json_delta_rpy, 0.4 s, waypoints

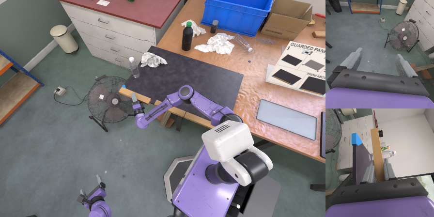R 678 -185 926, 82 -57 0, 0 0 100, 25. L 518 377 905, 82 -14 -56, -16 -99 0, 94. Base. Camera 171 122 1823, 28 -34 -90, -82 -58 -4

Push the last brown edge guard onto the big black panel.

{"right": {"position": {"x": 1.7, "y": 0.4, "z": -51.5}, "grip": 0.00}, "left": {"position": {"x": -0.1, "y": 0.0, "z": 0.1}}}
